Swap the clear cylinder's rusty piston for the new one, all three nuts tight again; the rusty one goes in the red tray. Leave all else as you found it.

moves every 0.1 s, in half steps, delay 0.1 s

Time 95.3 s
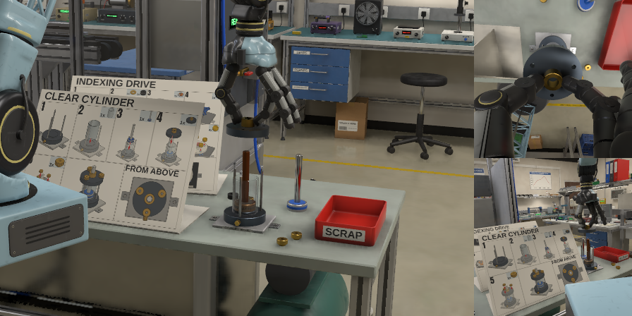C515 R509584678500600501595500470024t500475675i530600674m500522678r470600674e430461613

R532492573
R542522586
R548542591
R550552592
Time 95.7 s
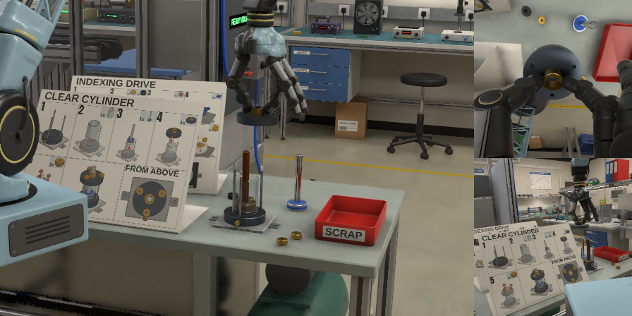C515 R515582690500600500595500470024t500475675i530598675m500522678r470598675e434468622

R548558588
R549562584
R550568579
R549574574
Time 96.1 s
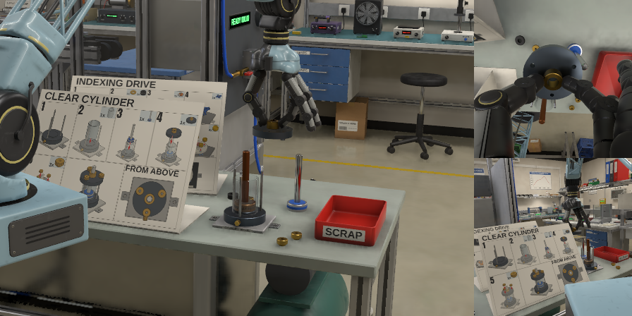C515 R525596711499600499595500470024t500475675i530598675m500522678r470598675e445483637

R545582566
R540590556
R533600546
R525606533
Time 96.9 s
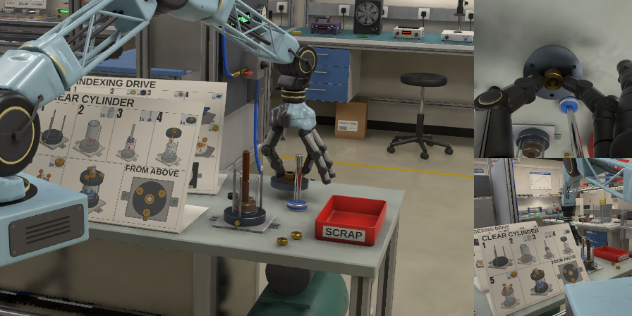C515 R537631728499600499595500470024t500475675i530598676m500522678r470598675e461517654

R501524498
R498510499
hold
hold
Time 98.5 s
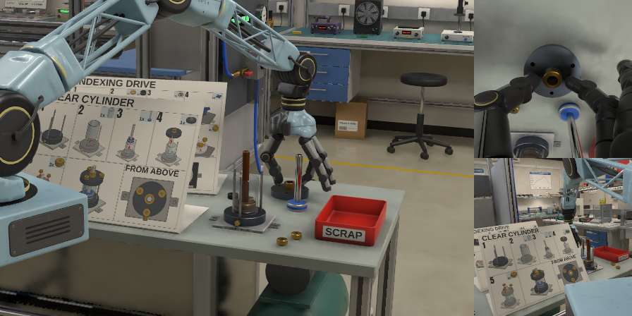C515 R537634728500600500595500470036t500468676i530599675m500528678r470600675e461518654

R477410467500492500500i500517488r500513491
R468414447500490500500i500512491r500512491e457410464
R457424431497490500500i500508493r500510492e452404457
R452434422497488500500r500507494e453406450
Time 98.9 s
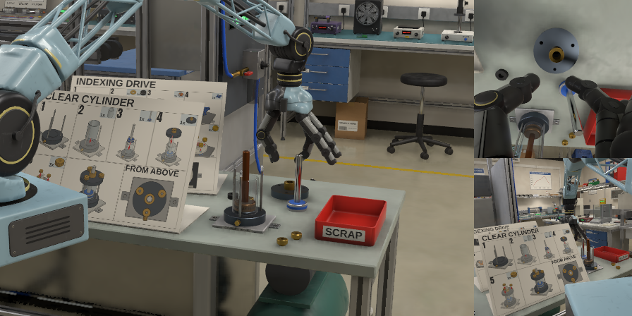C515 R533618722501600501597500474037t500468676i530621661m500529678r470618663e456503649

R448444417499486502500i500502498
R449452412499486502500i500505496r500503497
R448454411499486502500i500505496
R446458410497486500500i500504496
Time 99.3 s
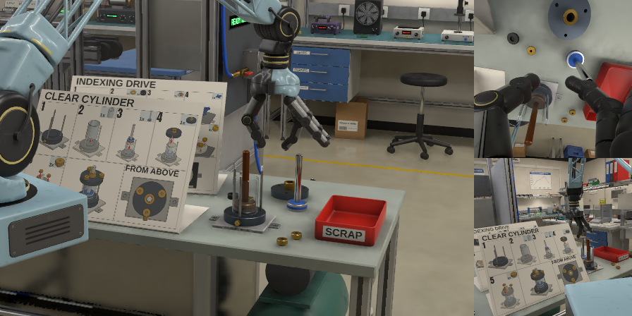C515 R524606705501600501599500483037t500468676i530621660m500529678r470623659e446484637

R447460408497488500500i500501499r500504497
R452466409496490502500i500501499
R458480417498492503500i500503497r500503497
R466496430499492502500i500503497r500501499
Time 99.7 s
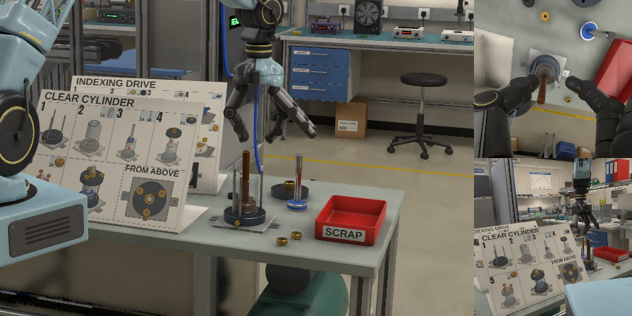C515 R514598687501600501600499491037t500468676i530622659m500529678r470624658e438469622

R477522452499494502500
R487544472497496500500i500503497
R497550488
R500540497
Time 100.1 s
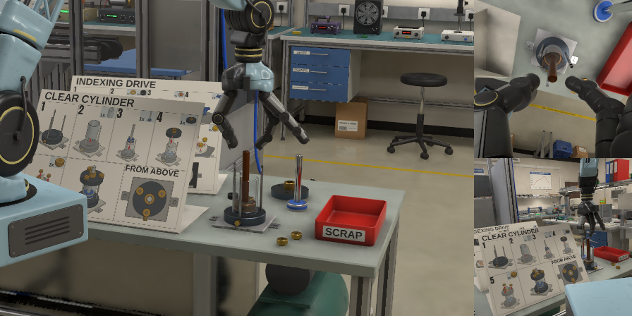C515 R508601676500600501600500496037t500468676i530622659m500529678r470625656e436465616

R498520499
hold
R500500500
hold
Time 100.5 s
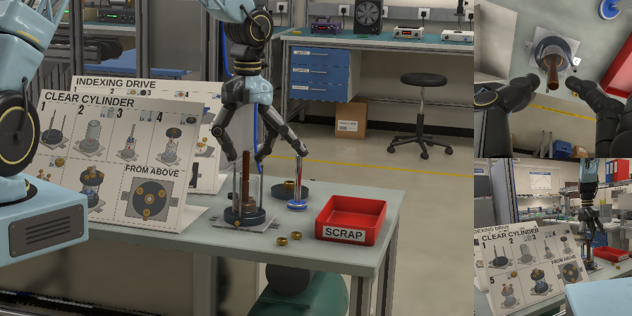C515 R508607676500600500600500496037t500468676i530622659m500529678r470625656e437467619

hold
Rt500503500i500502498m500496500
R500500500t500507500m500493500
Rt500510500m500490500
Rt500512500i500503497m500489500
Rt500505500m500499500
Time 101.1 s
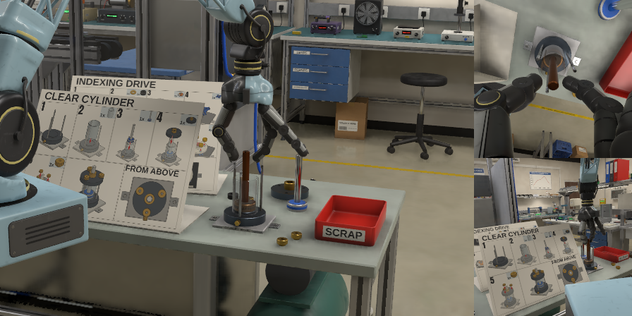C515 R508607676500600500600500496026t500474676i530621660m500523678r470625656e437467619

Rt500504499i500502498m500493498r500498502
Rt500508497i500499501m500486494r500493506
Rt500513495i500496503m500477491r500493506
Rt500513495i500493505r500493506
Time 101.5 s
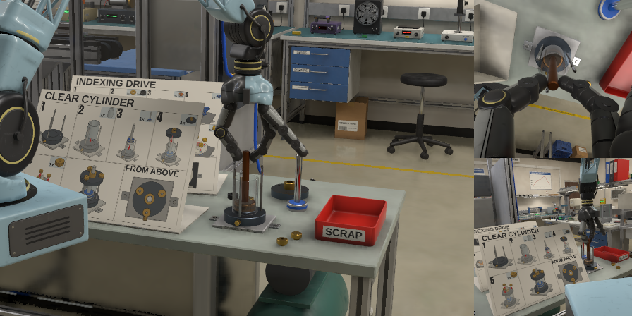C515 R508607676500600500600500496013t500480675i530620661m500516677r470623658e437467619

Rt500513495i500492506r500492506
R500488500i500492506r500492506
R500470500i500492505r500492506
R500442500502498501500i500493504r500492505
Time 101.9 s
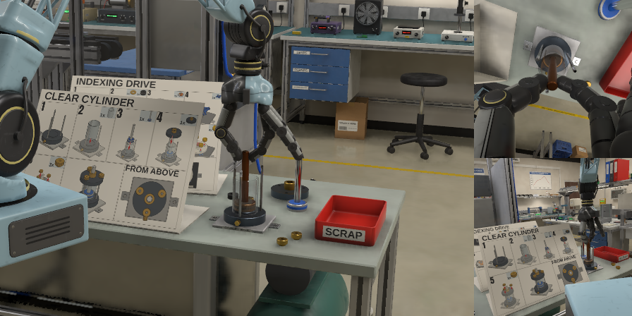C515 R508607676500600500600500496010t500481675i530613666m500515677r470615665e437467619

R500418500r500492505
R501404498i500494503r500495503
R498400499i500493504r500494503
R504402498
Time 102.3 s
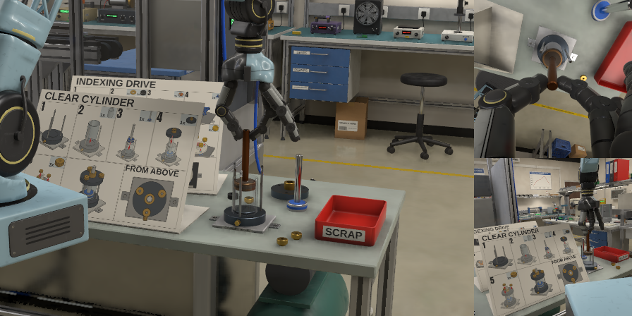C515 R508592676500600501600500497010t500481675i530604672m500515677r470605672e433462612

R510408497i500495503r500496502
R524424496i500497501r500496502
R539448492
R563476488
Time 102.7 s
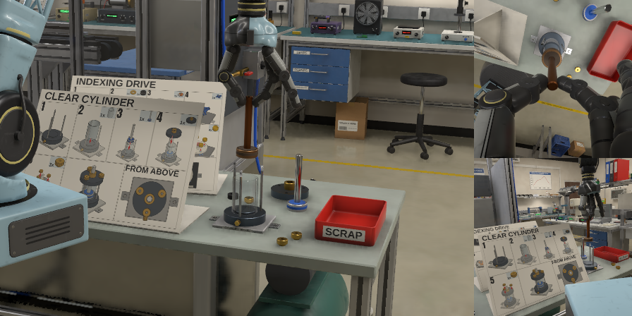C515 R510574675500600501600500497010t500481675i530597676m500515677r470600674e430458606

R585504485i500498501r500497501
R600526482
R606542481
R606552481i500499500r500498500e566546542
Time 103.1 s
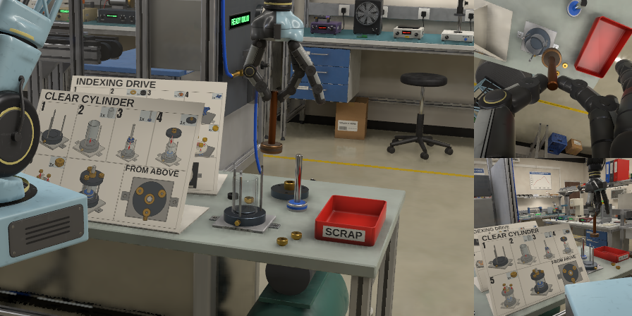C515 R523572673500600500600500497010t500481675i530596676m500515677r470597676e439462610

R603558482e570552540
R602562483e574554532
R602562483
R601560485
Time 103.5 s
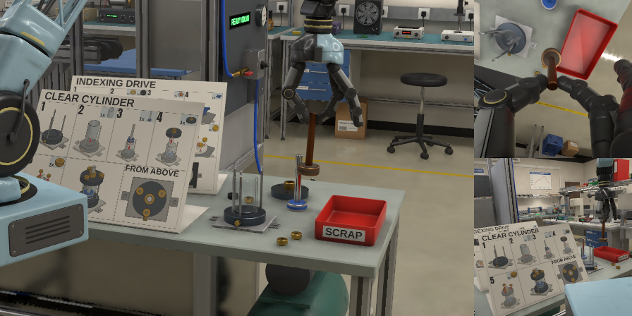C515 R544583670499600500600501497010t500481675i530594676m500515677r470594676e454473617

R593558489
R575552492
R548540494
R524524498
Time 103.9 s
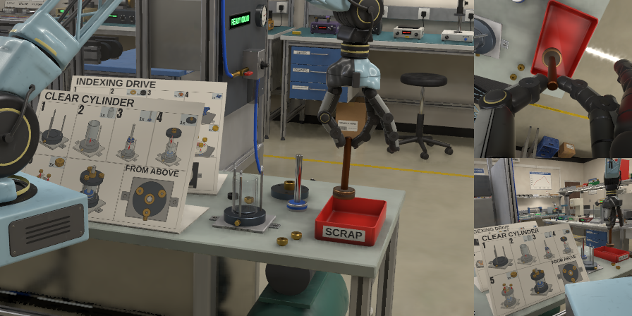C515 R564595667499600500600501497010t500481675i530594676m500515677r470594676e469485621

hold
R502500501
hold
hold
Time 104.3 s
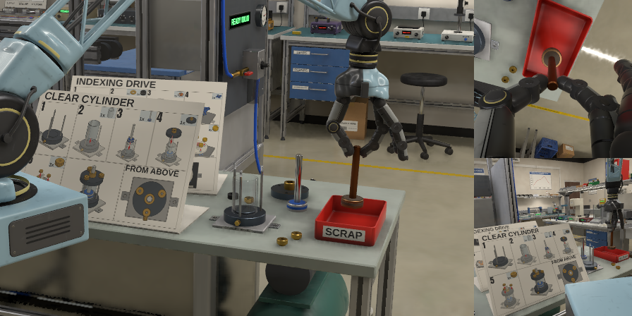C515 R569600667499600500600501497010t500481675i530594676m500515677r470594676e472488622

R500510500498500499500
R498524499
R497536500
R498538499
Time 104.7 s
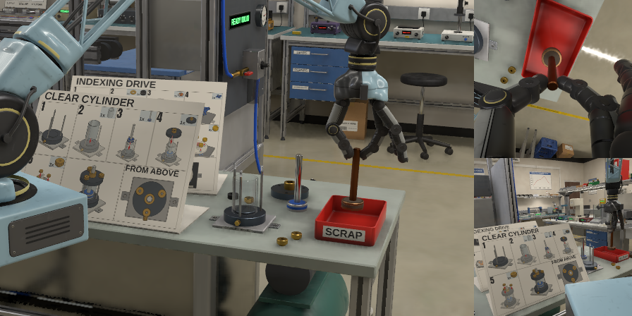C515 R569601667500600500600500497010t500481675i530594676m500515677r470594676e472489623

R501538498
R500538500
R500534500
R499526502
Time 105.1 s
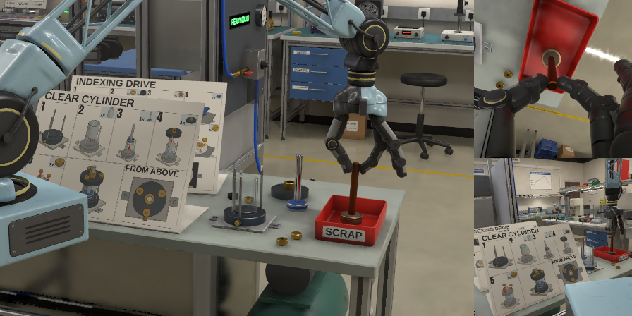C515 R569611666500600499600500497010t500481675i530594676m500515677r470594676e474492624

R498514499
hold
hold
hold
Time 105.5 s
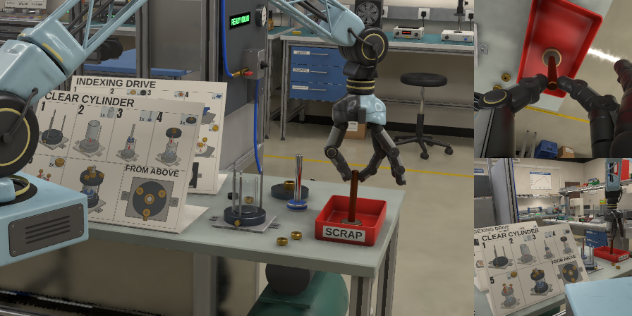C515 R568614666500600500600500497010t500482675i530594676m500515677r470594676e474493625

Rt500509496m500485494
R500500500t500503499m500495498
Rt500499500m500501500
hold
Rt500499500m500501500
Rt500499500
Rt500497500i500504498m500504500r500504498
R500498500t500492500i500513494m500508500r500512494
R500484500t500491500i500520489r500516491
R499466502t500492500i500519488r500520488
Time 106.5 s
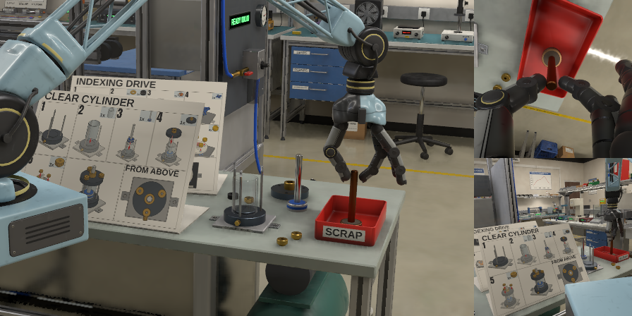C515 R568614666500600500600500497020t500477675i530598675m500520678r470598674e474493625

R496452505t500498500i500515489
R490448513i500512491m500501500r500514490
R476458534r500509493
R458470556i500505496r500506496
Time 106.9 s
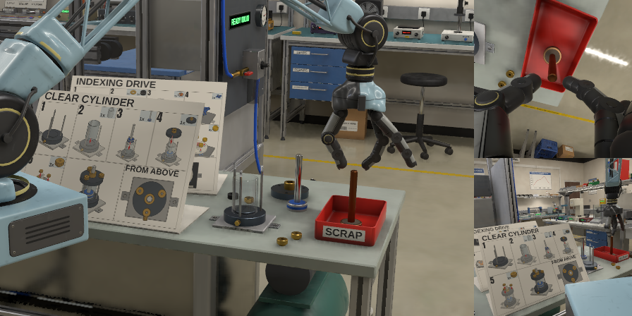C515 R568607667500600500600500497031t500471675i530617663m500525678r470616663e472490623

R442486577r500503498
R435494586r500501499
R433500589
R432504587r500503497
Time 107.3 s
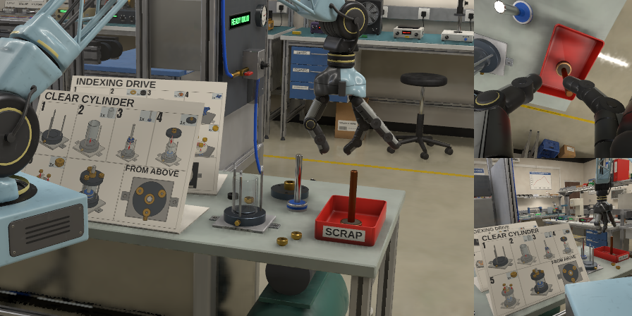C515 R557602681500600500600500497030t500472675i530624658m500525678r470623658e465488628

R436506582r500503497
R441510573r500503497
R458512554r500503497
R474514533r500503497
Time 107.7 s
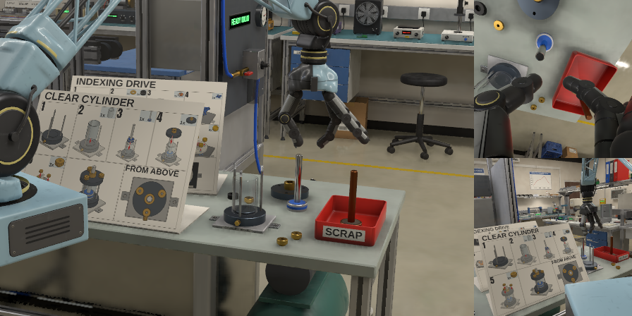C515 R544603698500600499600500497030t500472675i530624658m500525678r470620661e458489635

R490510513r500503497
hold
Rr500503497
R500498500r500503497
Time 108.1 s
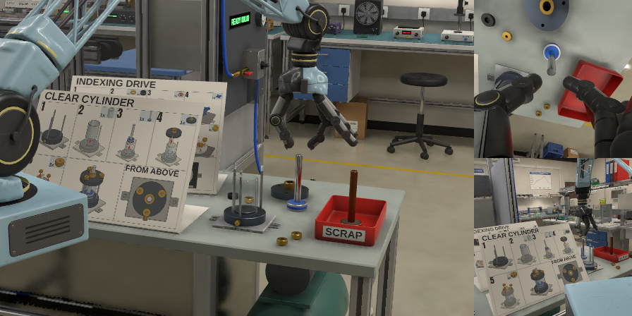C515 R541605702500600499600500497030t500472675i530624658m500525678r470618663e457491637

hold
R499504502r500505496
R496516505
R497530508
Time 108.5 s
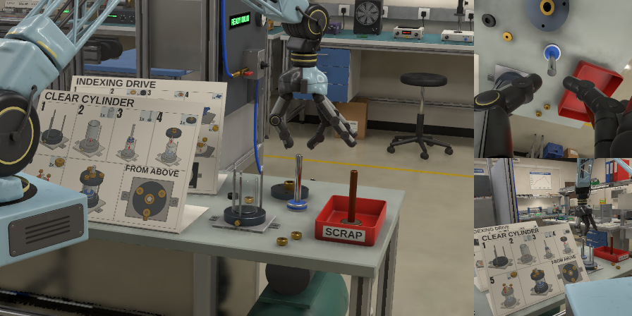C515 R541605702500600500600500497030t500472675i530624658m500525678r470616664e457491637

R498540506r500505496
R499540502r500504496
R498532499
R500520500r500504496
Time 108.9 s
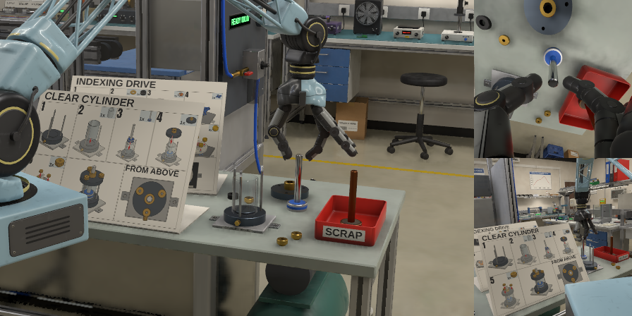C515 R540613703500600499600500497030t500472675i530624658m500525678r470621660e458494639

Rr500503497
R501502498
hold
Rr500503497
Rm500499500r500505496
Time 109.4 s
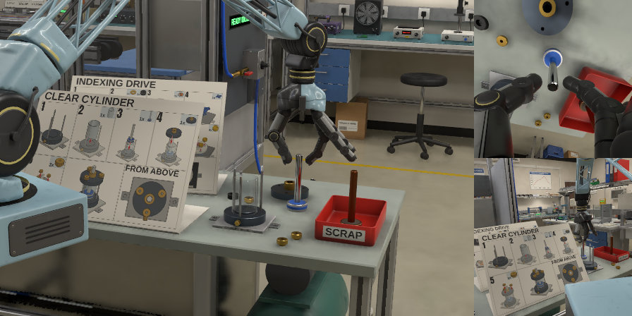C515 R540615703500600500600500497030t500472675i530624658m500525678r470620661e459495640

Rt500504500m500496500
Rt500508500m500492500
Rt500511500m500490500
Rt500502500m500499500
Rt500504499i500499500m500494498r500501499
